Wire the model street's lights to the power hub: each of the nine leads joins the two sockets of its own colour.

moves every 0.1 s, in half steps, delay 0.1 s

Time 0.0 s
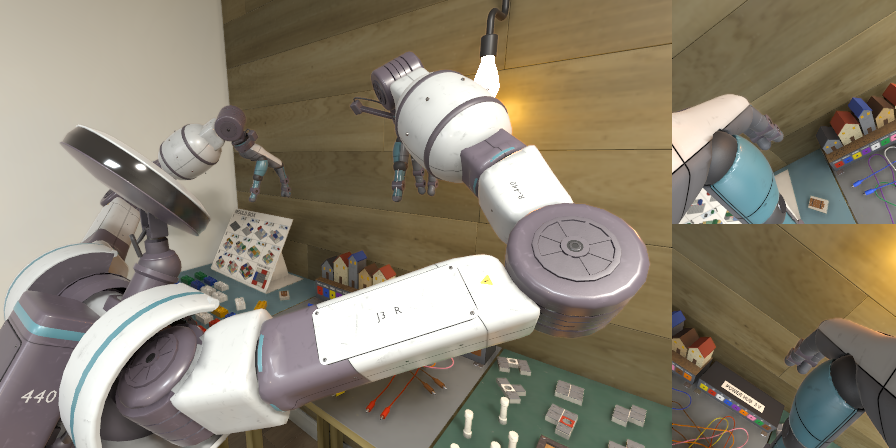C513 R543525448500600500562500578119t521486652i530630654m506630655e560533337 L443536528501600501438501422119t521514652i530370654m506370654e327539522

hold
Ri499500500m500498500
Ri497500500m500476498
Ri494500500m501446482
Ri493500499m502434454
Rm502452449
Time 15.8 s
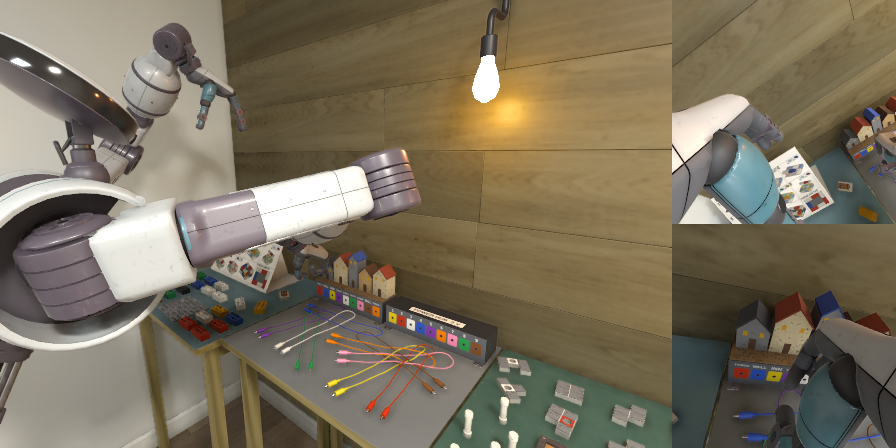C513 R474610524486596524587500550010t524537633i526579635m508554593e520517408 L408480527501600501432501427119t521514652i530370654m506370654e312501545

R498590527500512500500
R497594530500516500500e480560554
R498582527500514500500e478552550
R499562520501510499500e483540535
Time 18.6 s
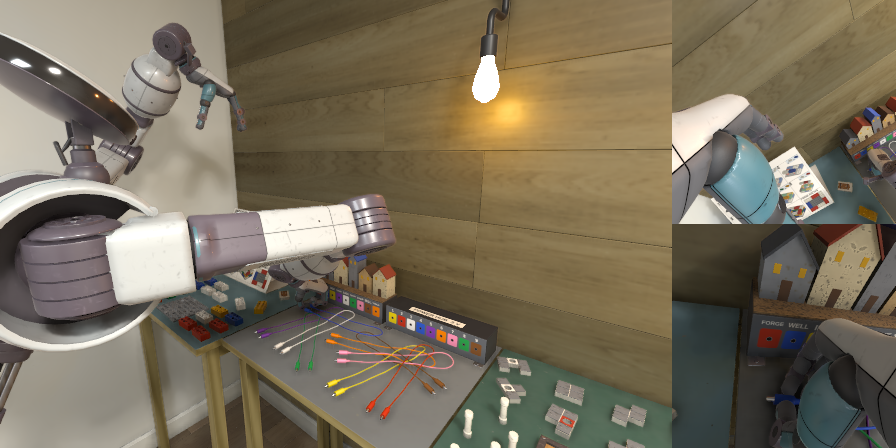C513 R473643536488596525591500541000t524542633i527570636m508554593e512540426 L408480527501600501432501427119t521514652i530370654m506370654e312501545

Rt501504498i501496497m500499496
Rt500505498i501495497
Rt500508497i501493496m500500496
R501502499t501511496i502490495m500500496
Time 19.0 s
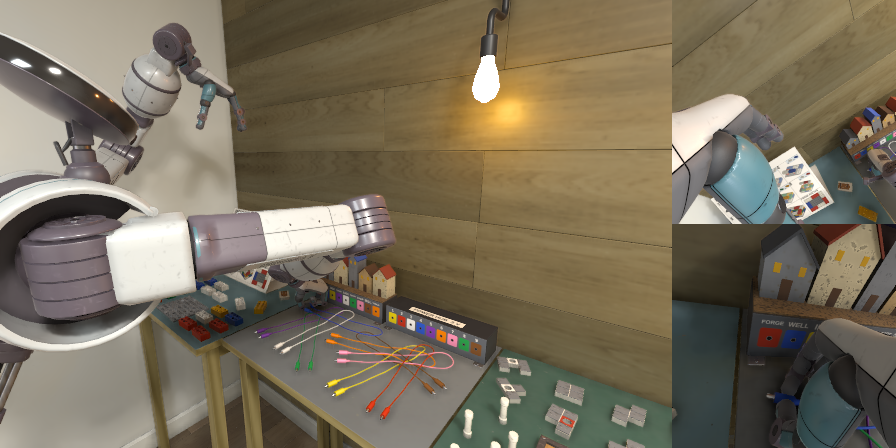C513 R473643536488596525591500541000t525543632i527569634m509554589e512540426 L408480527501600501432501427119t521514652i530370654m506370654e312501545

R501500499m500500496
Rt501512495i502489495m500500496
Rt500510496i501491496m500500496
Rt500505498i501495498m500500496
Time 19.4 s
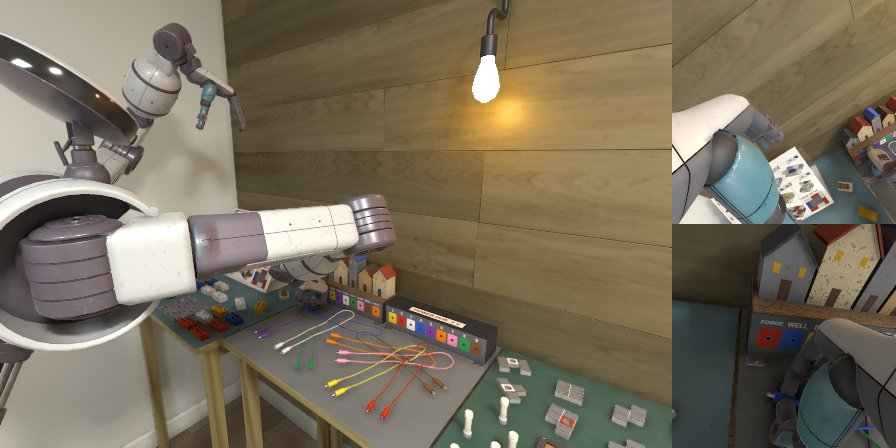C513 R473643536488596525591500541000t525544632i527569634m509554584e512540426 L408480527501600501432501427119t521514652i530370654m506370654e312501545

Ri501496498m500500496
Rm500501497
hold
R500500500i501495498m500502499
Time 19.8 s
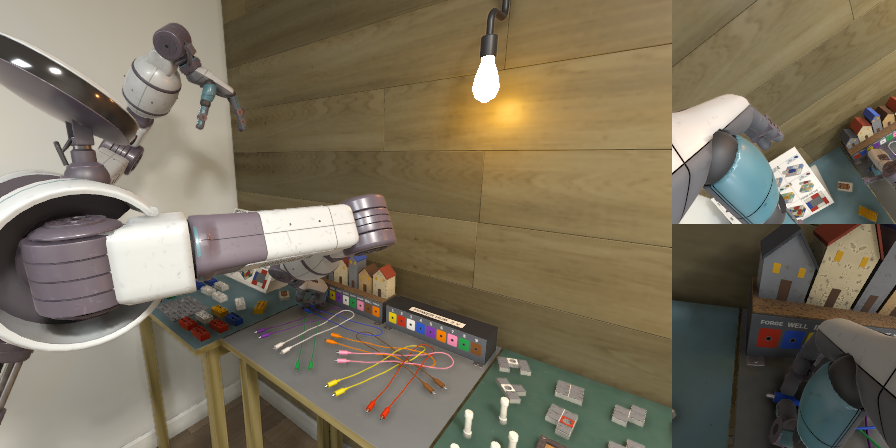C513 R473643536488596525591500541000t525543632i528569635m509555580e512540426 L408480527501600501432501427119t521514652i530370654m506370654e312501545

R500496500t501507497i501493497
R500488500m500501499
R499480499t500505498i500495498
R497472497500508500500i501495498
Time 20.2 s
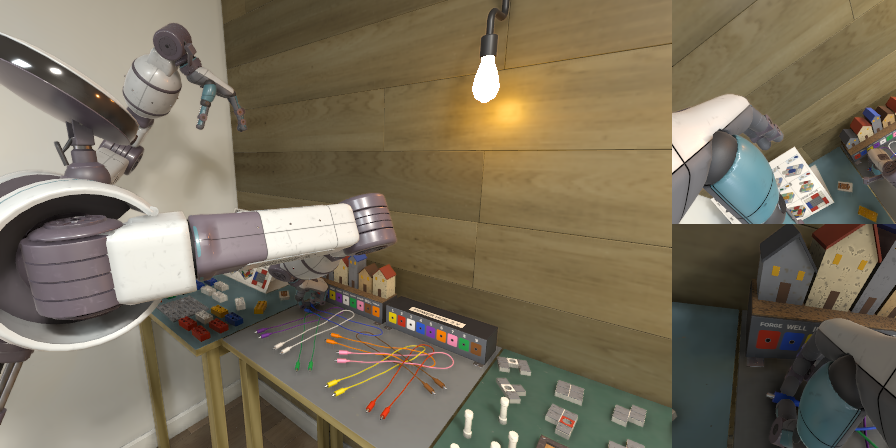C513 R473641536488596525591500541000t525543632i527569635m509556579e513540426 L408480527501600501432501427119t521514652i530370654m506370654e312501545

R496466496500532500500
R492466494499558499500t501507497i501493497e470496544
R489476494499574499500t501509496i501492496e457508562
R489482494499580499500t501511496i502491496
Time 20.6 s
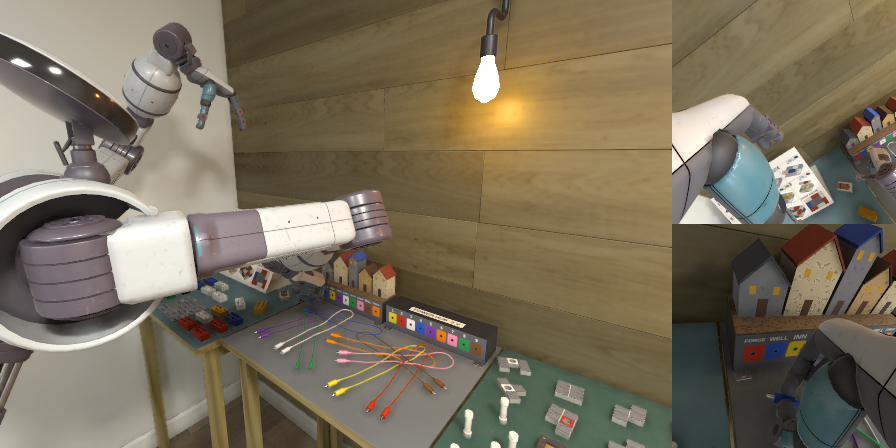C513 R472635534495596528599501515000t525543633i527569635m509556578e510538429 L408480527501600501432501427119t521514652i530370654m506370654e312501545

R490488493499582499500t501512495i502490495
R493488493499580499500t501513494i502488494
R497494494499576499500t501514493i502487493
R503500497497566500500t502514493e454528545
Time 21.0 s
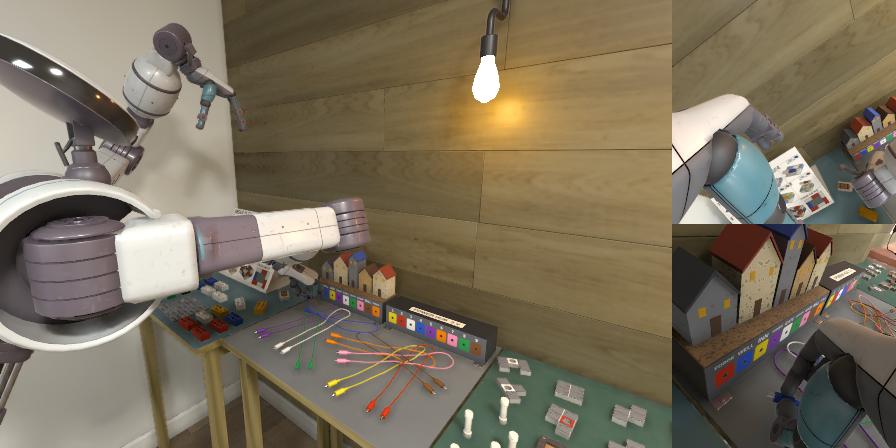C513 R471632533510596526592501460000t525544633i527569635m509556578e501543441 L408480527501600501432501427119t521514652i530370654m506370654e313502545

R506510500497550500500e462508538
R507510502499534499500e471492530
R503508500e482494519
Rt502513493
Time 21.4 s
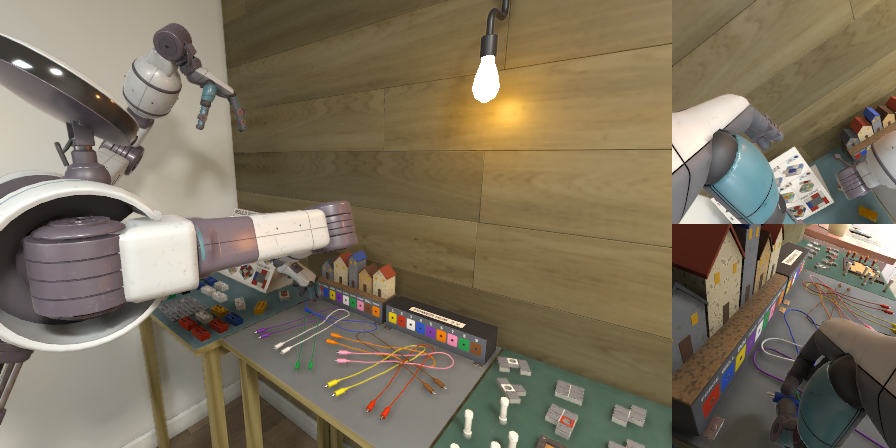C513 R473634533518596521574500433000t525544633i527569635m509556578e494546448 L408480527501600501432501427119t521514652i530370654m506370654e313502545

R501500499t501509495i502491495
Rt500506497i501494497
R507502507500504500500
R522508521501508499500
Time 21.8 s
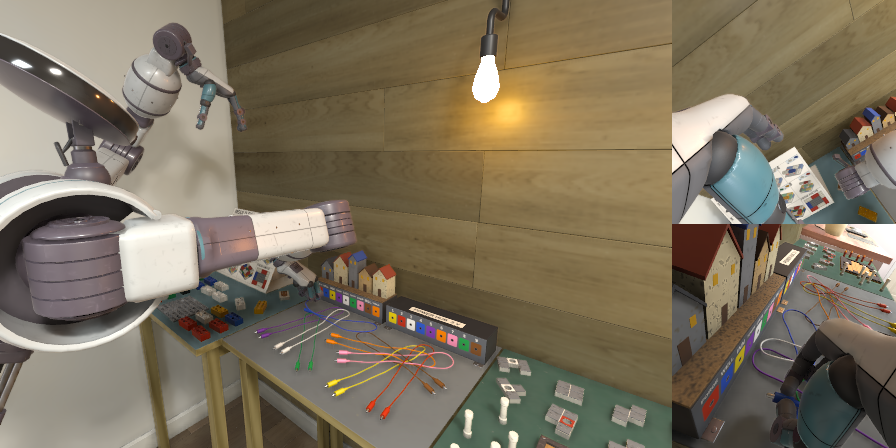C513 R473634533519596520573500432000t524544633i527569636m509556578e493546449 L408480527501600501432501427119t521514652i530370654m506370654e313502545

R533512532503512497500
R538510538504514496500
R533506535504514496500t501508496i501493496
R519504521t502509495i502492495
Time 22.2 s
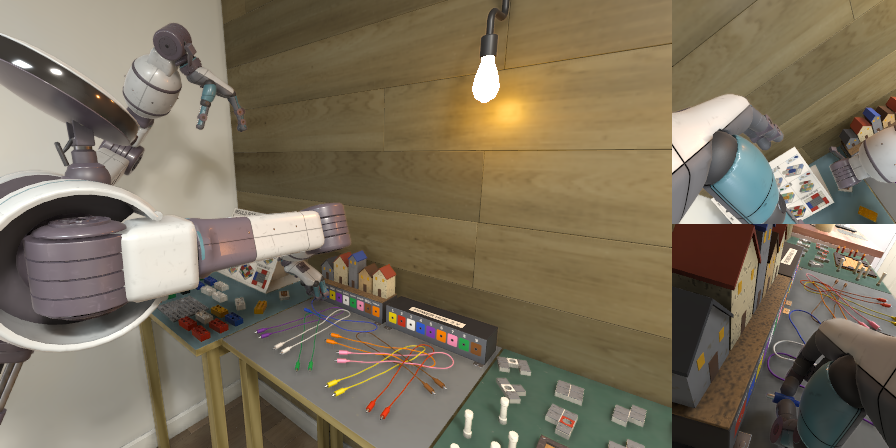C513 R480635539522595520568500426000t524544633i527569636m509556578e490548451 L408480527501600501432501427119t521514652i530370654m506370654e312502545

Rt502511495i502490495
hold
Rt501507497i501494497
Rt500506497
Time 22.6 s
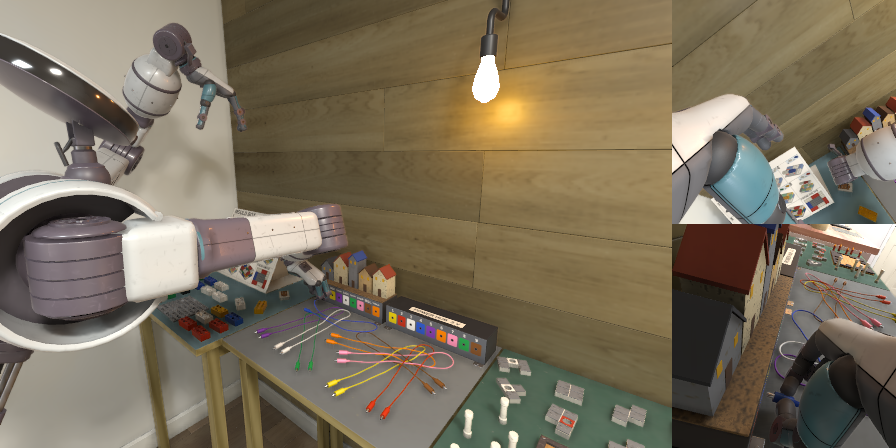C513 R481636541523595521566500425000t525544633i528569636m509556578e488549453 L408480527501600501432501427119t521514652i530370654m506370654e313502545

R501500501500502500500
R503500503
R504500504
R505500506
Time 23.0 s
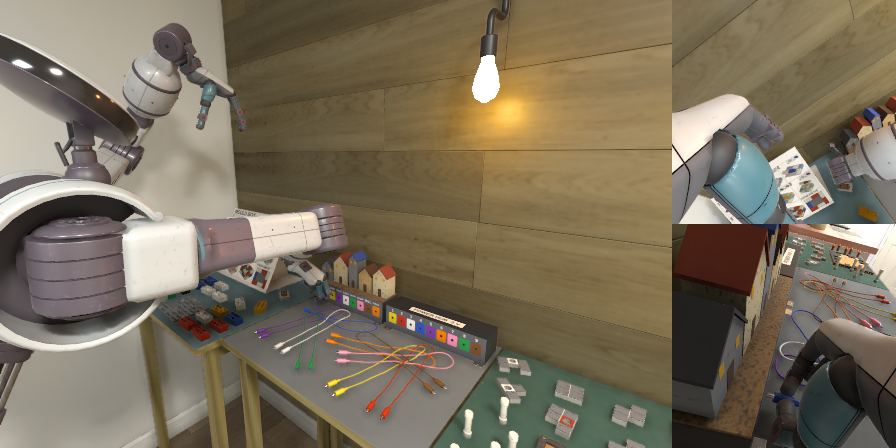C513 R482636541523595520565500424000t525544633i528569636m509556578e488549453 L408480527501600501432501427119t521514652i530370654m506370654e312502545

R505500506
R504500504
R504500504t501507497
R505500506t502509496i501492496
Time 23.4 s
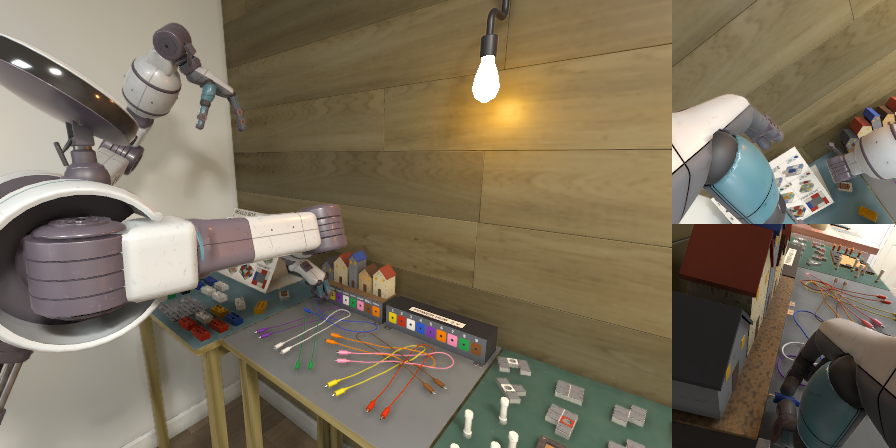C513 R482636542523595520565500424000t524544633i528569636m509556578e487549453 L408480527501600501432501427119t521514652i530370654m506370654e312502545

Rt502510495i501491495
Rt503512494i502490494
Rt503513494i503488494
Rt503514493i503487493
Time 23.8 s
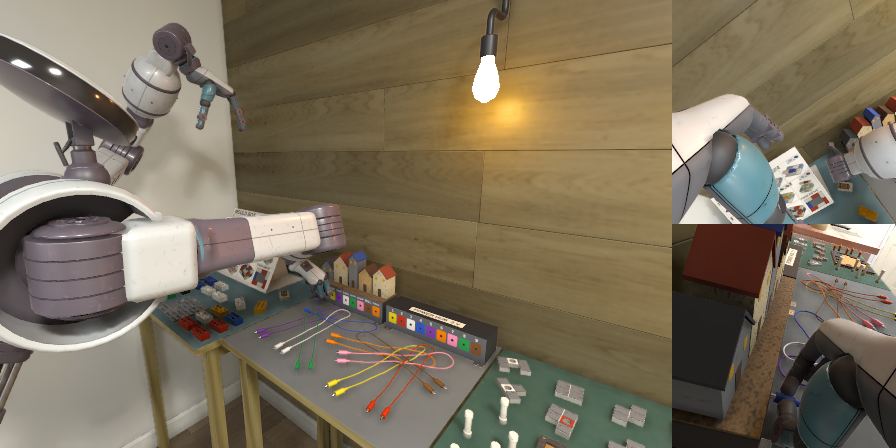C513 R483636542523595520566500424000t524544633i527569635m509556578e487549453 L408480527501600501432501427119t521514652i530370654m506370654e312502545

hold
R507500507501500499500
R510500510
R509500513503500497500
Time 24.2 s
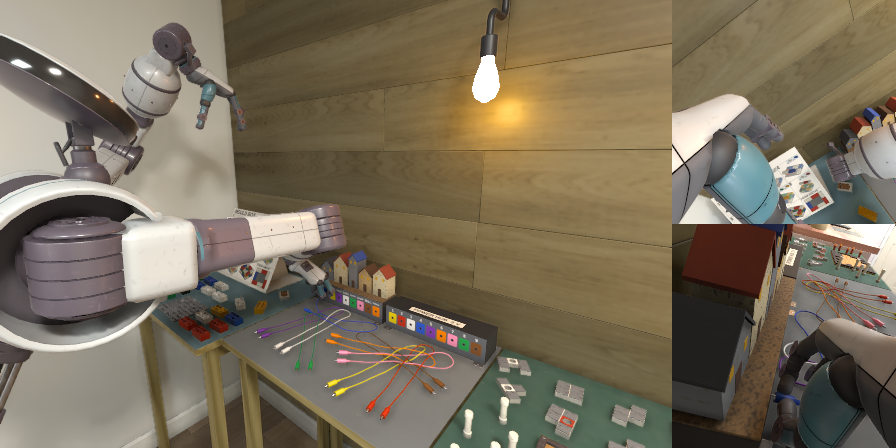C513 R483636543524595521565500424000t523545633i532568635m509556578e487549453 L408480527501600501432501427119t521514652i530370654m506370654e313502545

R511500515
R509502513502500496500
R512500513t506513493i498487492
hold
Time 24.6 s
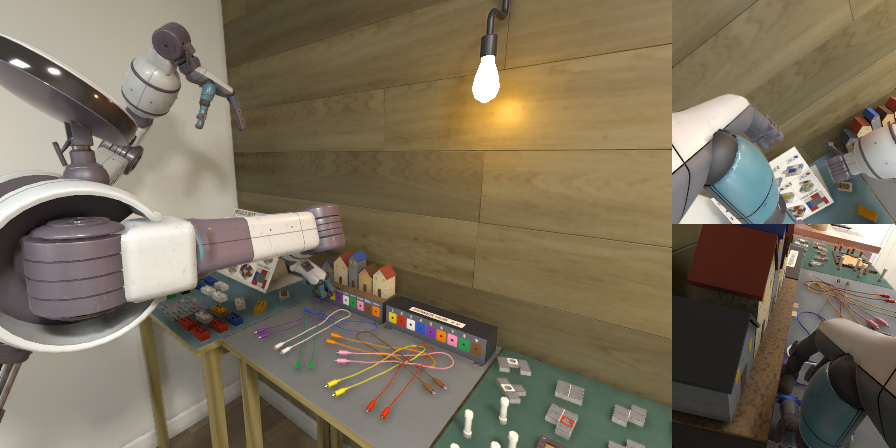C513 R484636544526594522565500424000t521545632i532568635m509556578e487549454 L408480526501600501432501427119t521514652i530370654m506370654e313502545

Rt505512494
hold
hold
R504502504t503508497i501491496
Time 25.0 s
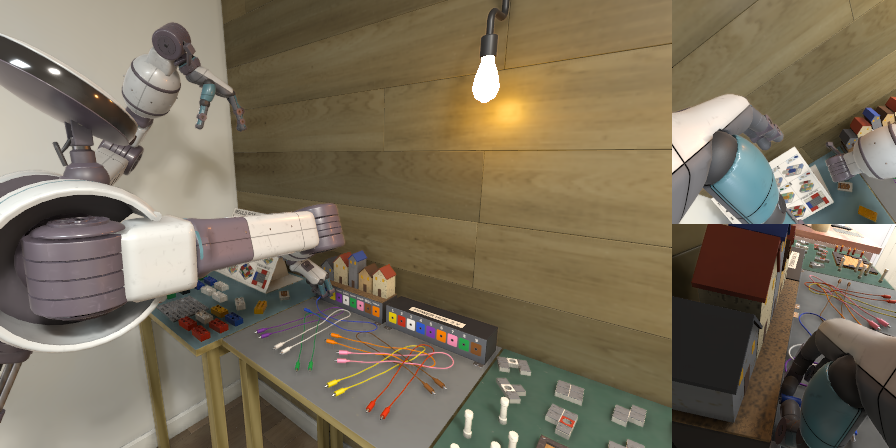C513 R484635544526594523566500425000t520545632i528569635m509556578e486549454 L408480527501600501432501427119t521514652i530370654m506370654e312502545

R503502500t501501499i500498499
R503502500t500499500i500501500
R500502500
R493502493500500500500t500499500i500501500
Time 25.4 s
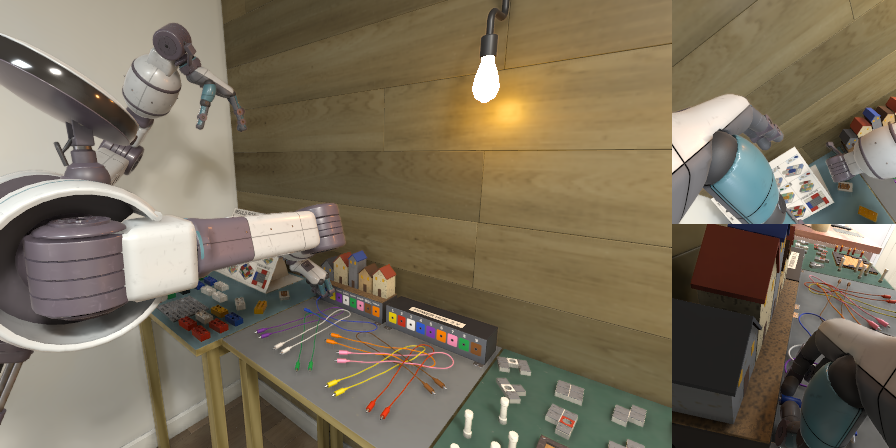C513 R484635544526594523566500424000t520544632i528569635m509556578e487548454 L408480527501600501432501427119t521514652i530370654m506370654e312502545

R484502482501498499500t501499500i500501500
R480504475506492495500t500498500i500503500
R478504474509488492500t500498500
R482506478510486490500t500499500
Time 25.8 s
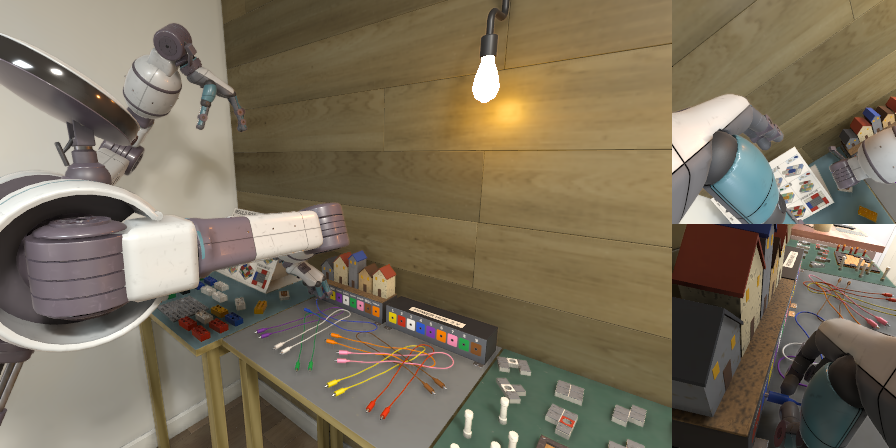C513 R481636541528592526568500427001t520542632i528572635m509556578e489548452 L408480527501600500432501427119t521514652i530370654m506370654e313502545

R488508487509486489500t502501501i499502500m500499506
Rt503501501m500499507
Rt503501501m500500507
R500500500500500500500m500500507
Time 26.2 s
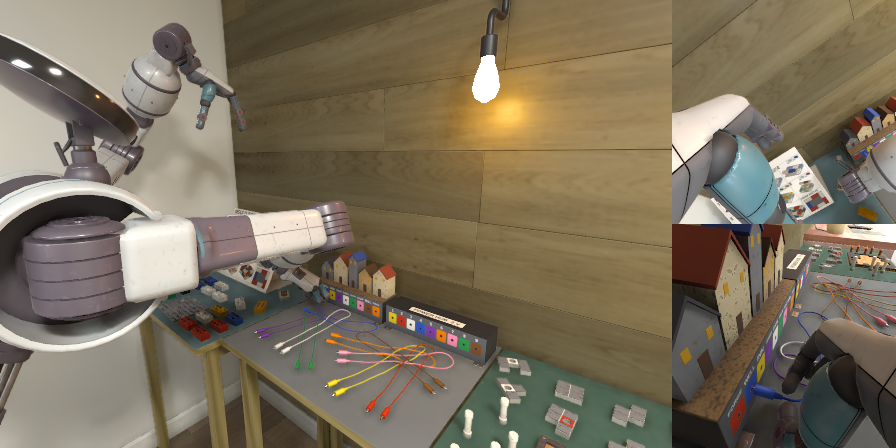C513 R479637539531589533574500432002t522542633i527574636m509555584e492547450 L408480527501600501432501427119t521514652i530370654m506370654e312502545

Rm500500506
R500500500t501500500m500499506
Rt501502500i500498500
R500498500t501505500i500495500
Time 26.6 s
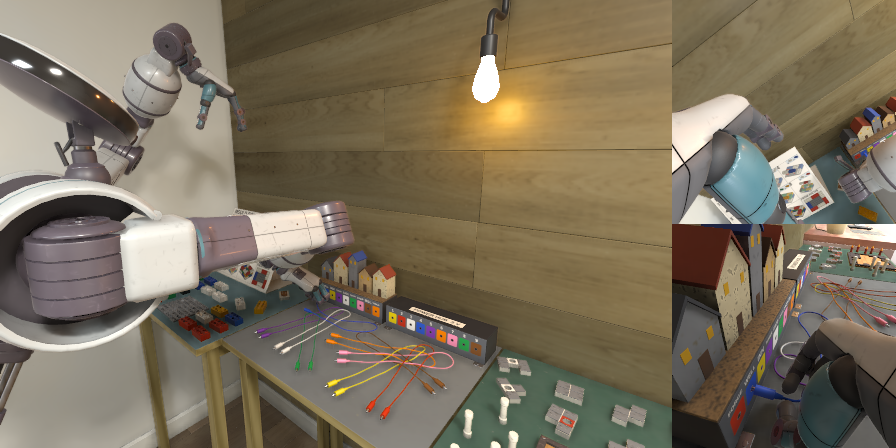C513 R479637539531589533574500432001t524543633i527574636m509554592e492547450 L408480527501600501432501427119t521514652i530370654m506370654e312502545

R501496501
Rt500504500i501495500
Rt500503500i501495500
Rt500503500
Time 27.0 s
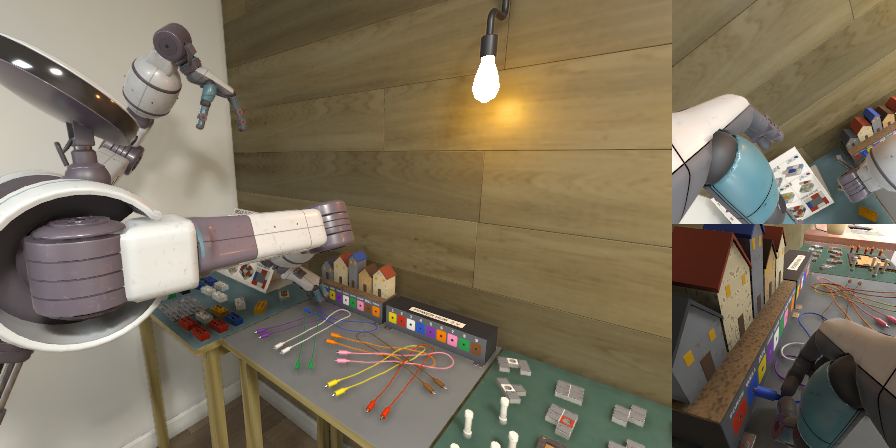C513 R479636539531589533574500432000t524548633i528569636m509554593e492546450 L408480527501600501432501427119t521514652i530370654m506370654e312502545

Rt500499500i500499500
Rt500504498i500496498m500500499
Rm500500497
Ri501496498
R500496500i501495498m500500497
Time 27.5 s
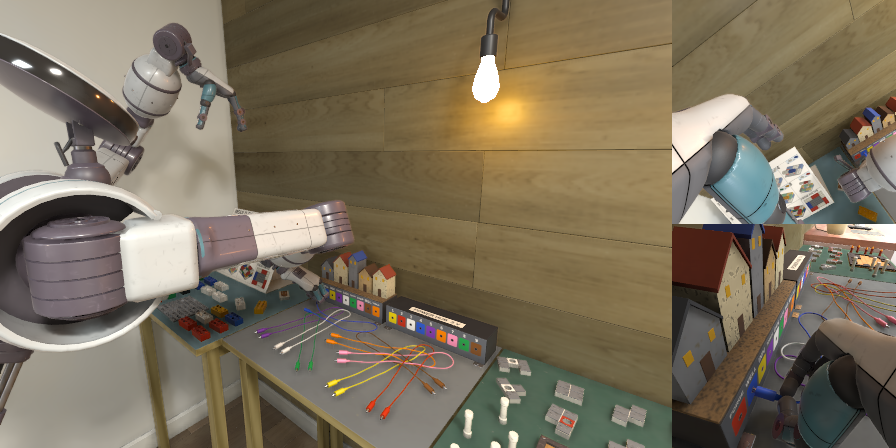C513 R479636539531589533574500432000t524548634i527567636m509554591e492546450 L408480527501600501432501427119t521514652i530370654m506370654e312502545

R501494501t501505497i501495497m500500497
R505494506t501506497i501494497m500500497
R508498509
R511498512
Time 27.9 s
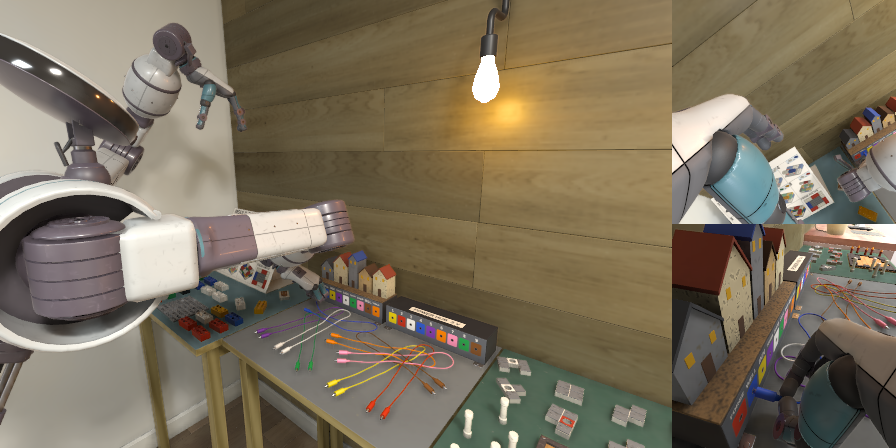C513 R480635539531589533574500432000t522548634i528566636m509554587e491546450 L408480527501600501432501427119t521514652i530370654m506370654e312502545

R512500513t503508496i501493496m500500498
R511500515
R512500516t504509496i502491495m500500498
hold
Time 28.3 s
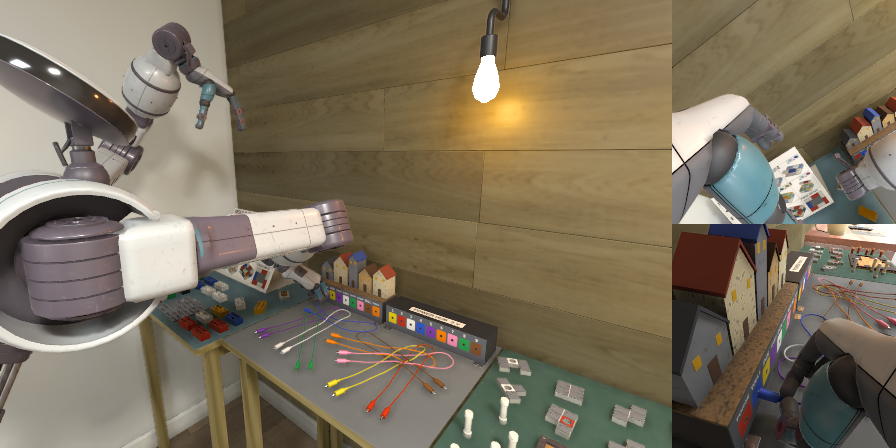C513 R480635540531589533574500432000t521548633i527567636m509555586e491546450 L408480526501600501432501427119t521514652i530370654m506370654e312502545

Rt504510495m500500498
R511502512i502489494
hold
R510502510t504511495m500500499
R507502504t504507496i502493495m500500501
R503502500t503499499i500502498m500500503
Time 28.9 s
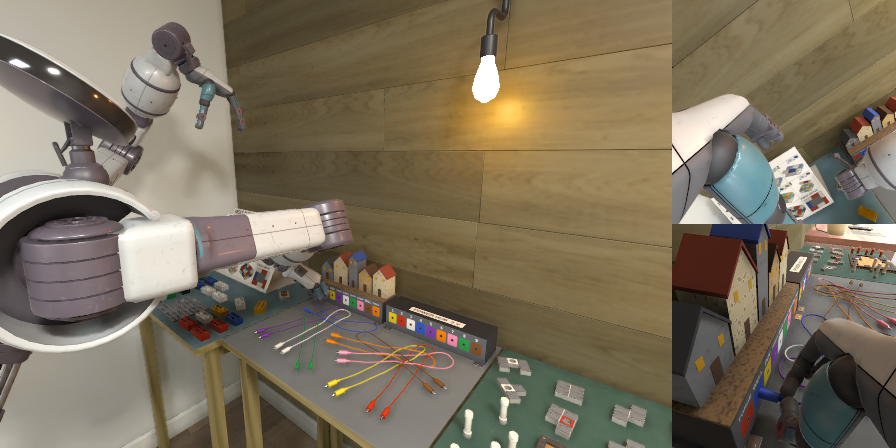C513 R480635540531589533573500432000t521548633i527567636m509555583e491546451 L408480526501600501432501427119t521514652i530370654m506370654e313502545

R501502499t503493500i499508499m500500509
Rt502492501i498509500
Rt501493501i499507501m500500506
R499498499t500497500
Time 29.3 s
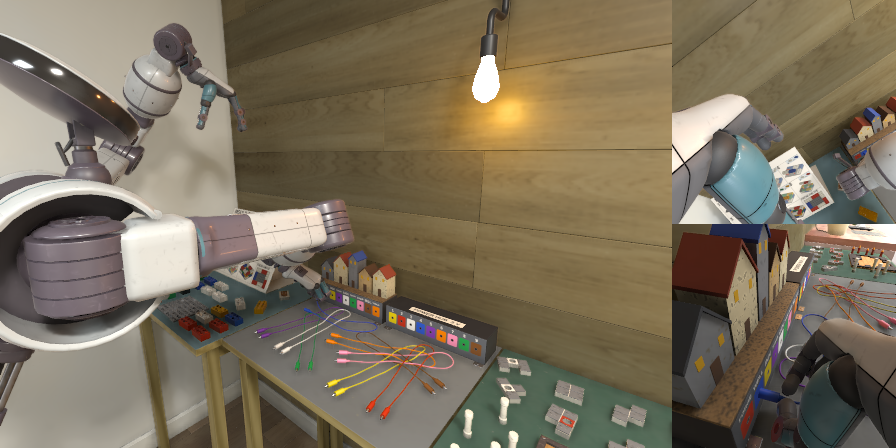C513 R481635540531589533574500432002t524542633i527575635m509554591e491546450 L408480527501600500432501427119t521514652i530370654m506370654e313502545

R497500497
hold
Ri500499500
hold
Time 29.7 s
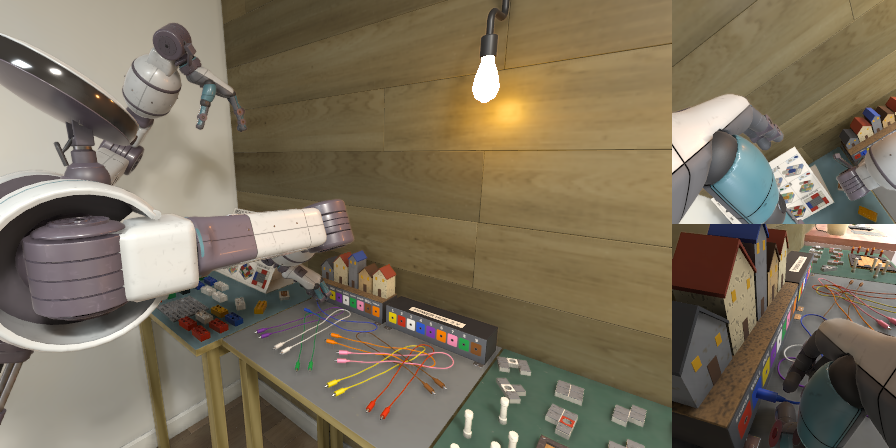C513 R480635540531589533574500432004t524540633i526576635m509554593e491546450 L408480527501600501432501427119t521514652i530370654m506370654e312502545

Rt500501500
hold
R499498499t500499500i500502500
R496494496t500498500i500503500
R492490491
R485486481
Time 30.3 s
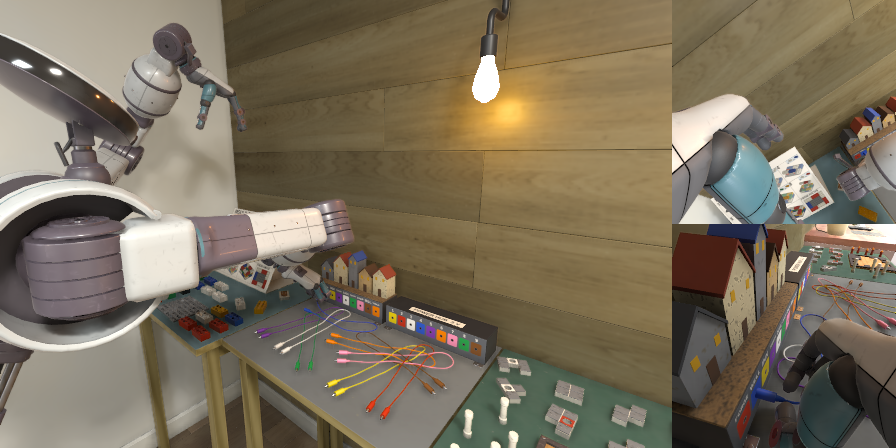C513 R480635539531589533574500432005t524540633i527577635m509554593e492546450 L408480527501600501432501427119t521514652i530370654m506370654e312502545

R483482472500494500500t500499500
R484484463497470503500
R490488457494444505500
R496492460491426505500
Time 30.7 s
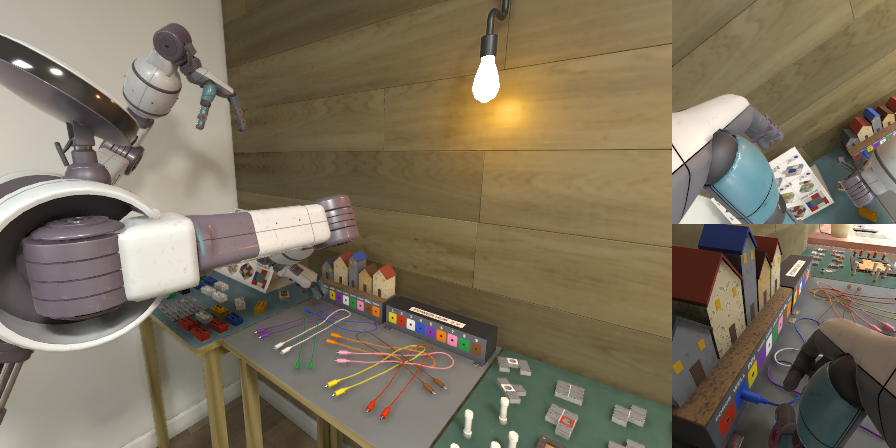C513 R477632535528589535579500439007t524538633i527578635m509554593e496542446 L408480527501600500432501427119t521514652i530370654m506370654e312502545

R501496469490418504500
R504500475489416502500
R506502478489414502500
R506504480490414501500e551454414
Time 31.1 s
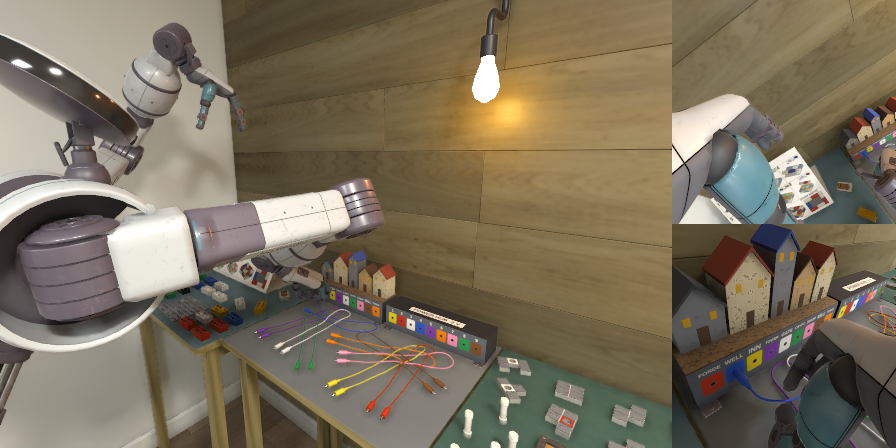C513 R475631528505592538599499489007t524538633i527578635m509554593e508532432 L408480527501600501432501427119t521514652i530370654m506370654e312502545

R508506479490416501500
R508506482490420498500
R509506483492426497500
R508506488496442498500e526492443
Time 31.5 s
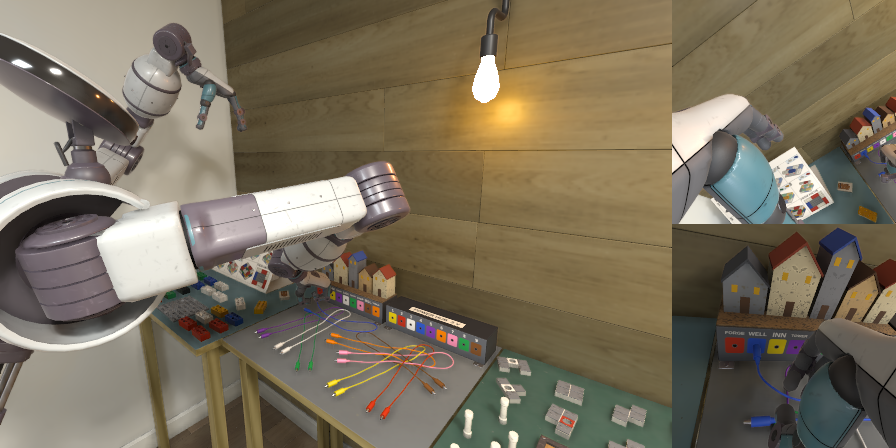C513 R476632523486595527589500546007t524538633i527578635m509554593e517523416 L408480527501600501432501427119t521514652i530370654m506370654e312502545

R506506489497458500500e523512451
R504506493499476501500e515518469
R504500499500492500500e508510485
hold
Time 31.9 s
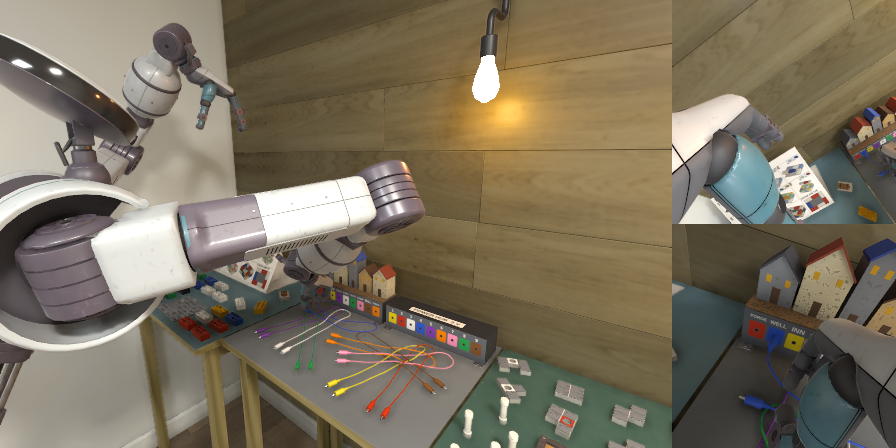C513 R476633520480596519570500572007t524538633i527578635m509554593e522523406 L408480527501600501432501427119t521514652i530370654m506370654e312502545

hold
hold
hold
R490510510500498500500
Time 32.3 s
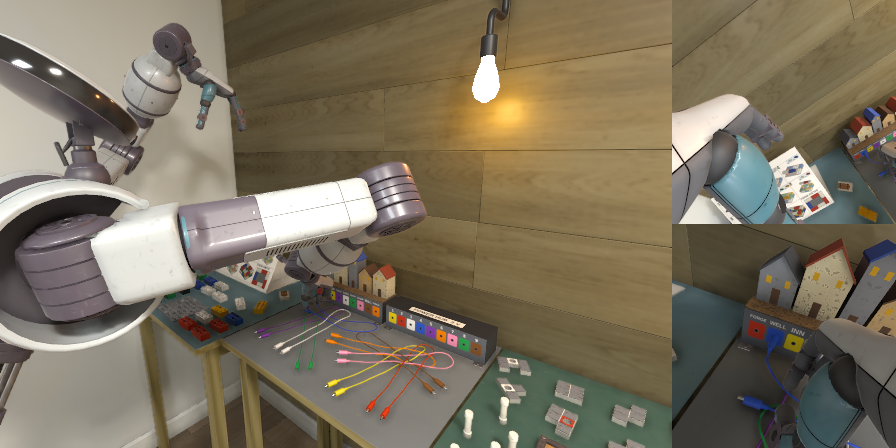C513 R476633520480596519570500572007t524538633i527578635m509554593e522524406 L408480527501600501432501427119t521514652i530370654m506370654e312502545

R481518521500496500500
R475530526500496500500
R475536526500496500500
R479536519
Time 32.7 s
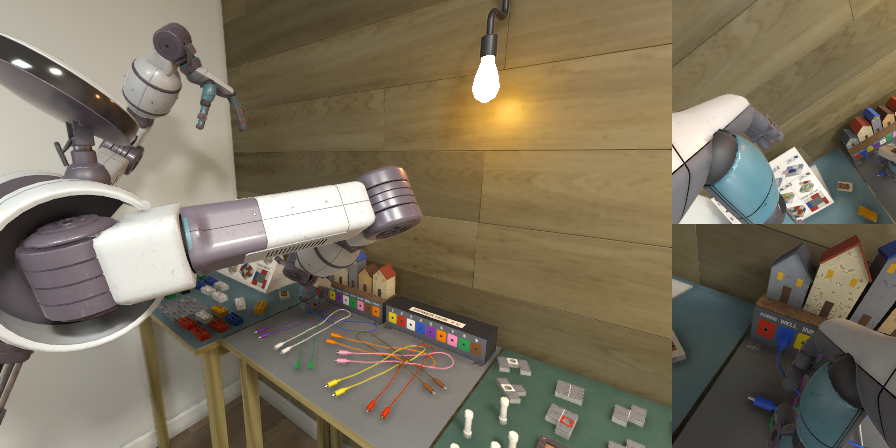C513 R474636524480596519568500573007t524538633i527578635m509554593e520527410 L408480527501600501432501427119t521514652i530370654m506370654e313502545

R491528511
R497520503
R500514500
hold
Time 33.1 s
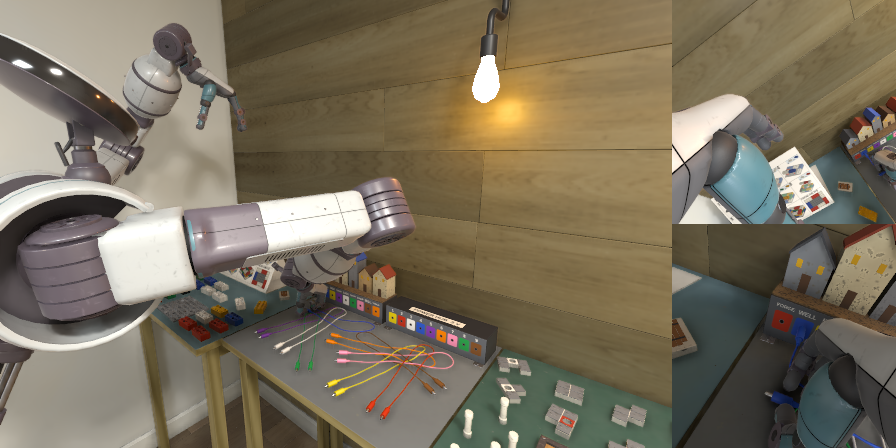C513 R471643526480596518567500574008t524538633i526579635m509554593e519532414 L408480527501600501432501427119t521514652i530370654m506370654e313502545

Ri499499500
R500506500
Re500498500
hold
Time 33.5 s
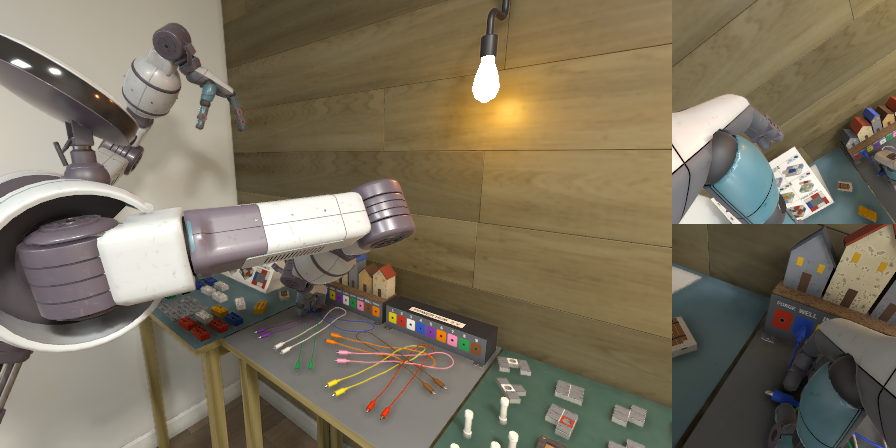C513 R471643526480596518567500574007t524538632i526578635m509554593e519532414 L408480527501600501432501427119t521514652i530370654m506370654e312502545

Rt500499501
Rt500501501i500498500
Rt500504501i501495500
hold
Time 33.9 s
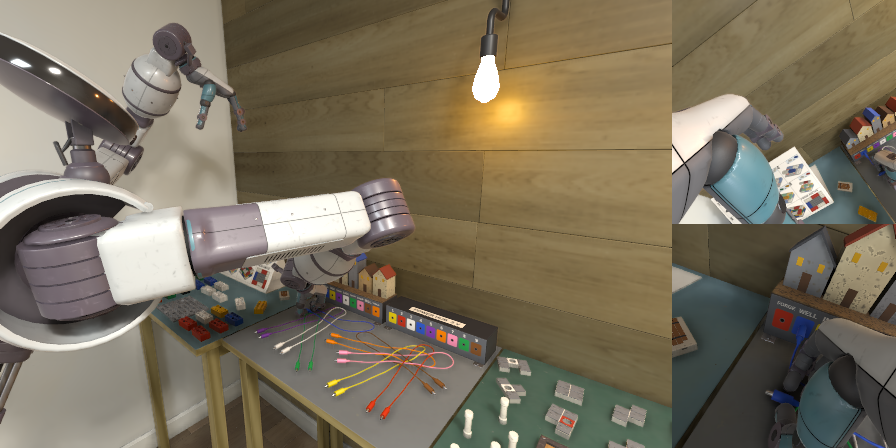C513 R471643526480596519567500574006t524539633i526577635m509554593e519532414 L408480527501600501432501427119t521514652i530370654m506370654e312501545

R500506500500500500500i501495500
Rt499502500i500495500
Rt500502500i500495500
R503506500t500503501i500498500
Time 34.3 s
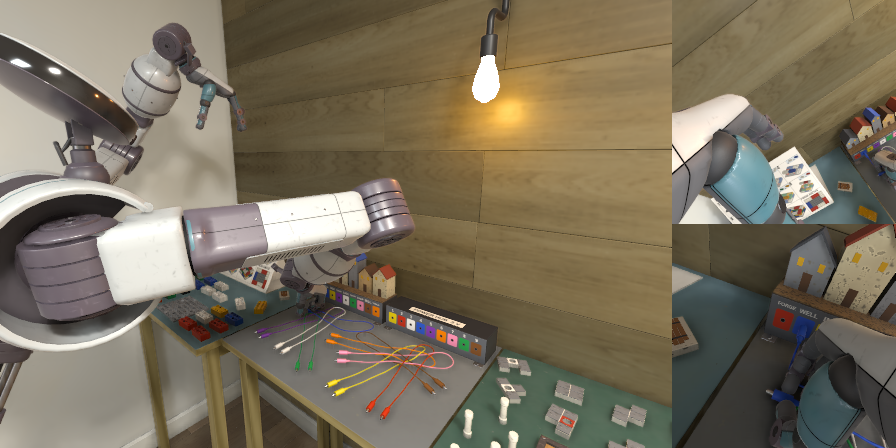C513 R470643526480596519567500574000t524543633i527571636m509554593e519532414 L408480527501600501432501427119t521514652i530370654m506370654e312501545

Rt500501500i500498499m500500499
Rt500504499i501495498m500500496
Rt501506497i502492496
Rm500500496
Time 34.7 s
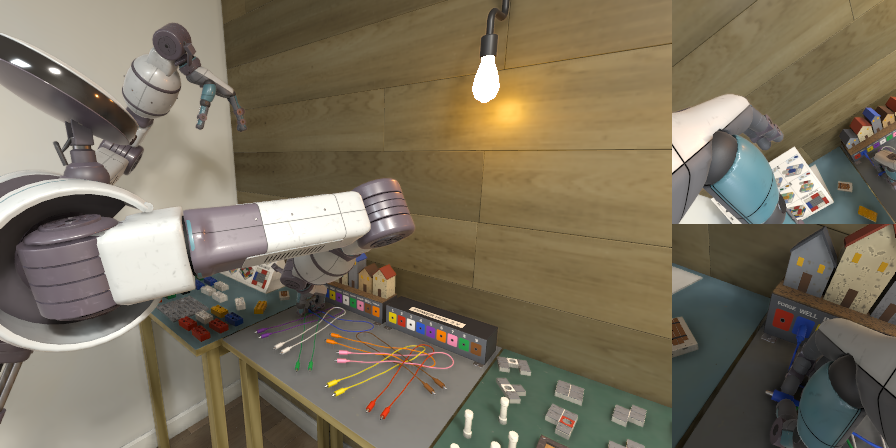C513 R471643526480596519567500574000t524543632i527570635m509554590e519532414 L408480527501600501432501427119t521514652i530370654m506370654e312501545

Ri501493497m500500496
Rm500500496
Rm500500496
Rm500500496
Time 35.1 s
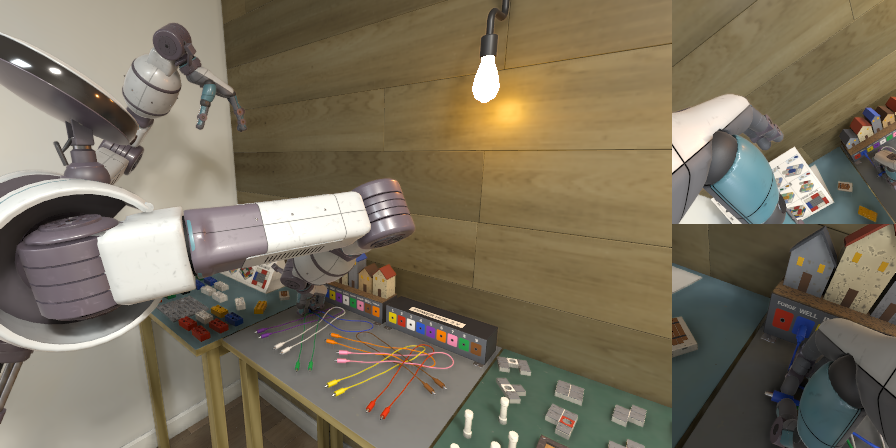C513 R471643526480596519567500574000t524544632i527569635m509554585e519532414 L408480527501600501432501427119t521514652i530370654m506370654e312501545

hold
R501502499t501509496i502491495m500500497
R501498499t502513495i503487493m500501497
R501488499
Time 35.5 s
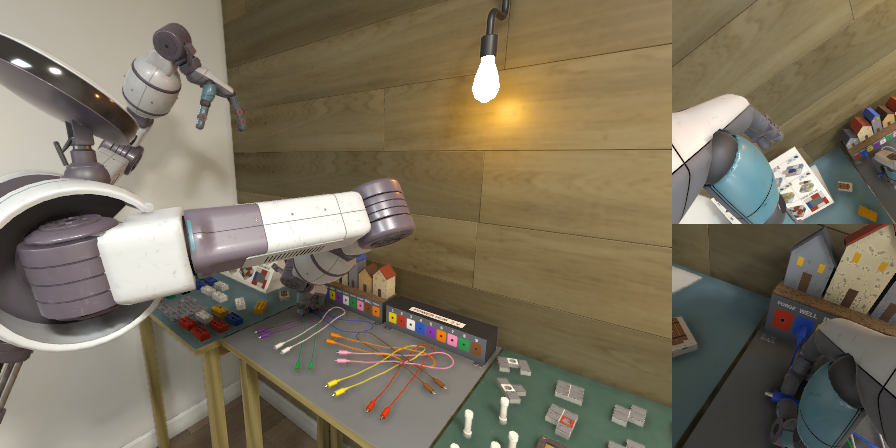C513 R471643526480596519567500574000t524544632i528569635m509555581e519532414 L408480527501600501432501427119t521514652i530370654m506370654e312501545

R503472497t501510496i500490495m500501498
R509454492500506500500t501507497i498494497m500501498e502464490
R522436480500520500500e505454479
R541434462500536500500i501493497e511458465
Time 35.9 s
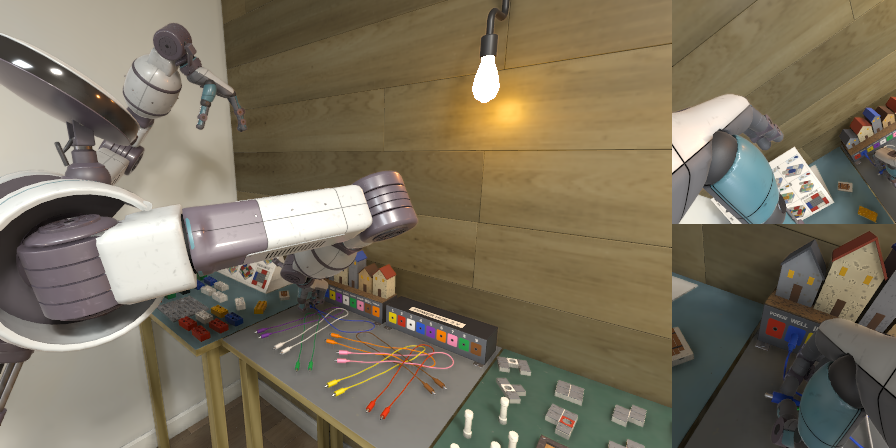C513 R472636525480596519569500572000t523544633i528569635m509556578e520528412 L408480527501600500432501427119t521514652i530370654m506370654e312502545

R570444440500550500500e517468448
R591470421499560501500t502509496i502491495e524486437
R606486415499564501500t502510495i502490494m500500501e524496434
R608506411497564500500t502512495i502488494e520508443
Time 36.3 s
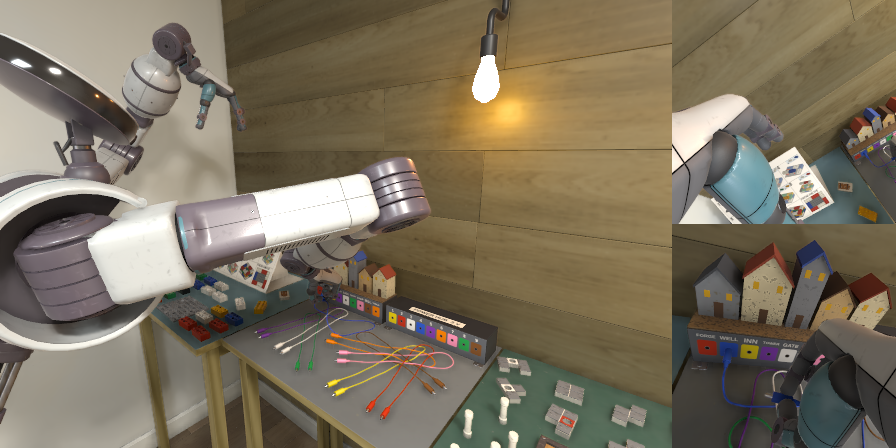C513 R490626511489596526593501537000t524544633i528569635m509556578e524522399 L408480527501600501432501427119t521514652i530370654m506370654e312502545

R609512409499566499500t502513494i502487493e516512450
R608514411499566499500t503514493i503486492e516514450
R608514411497566500500e513514452
R608516411496566498500e513516455
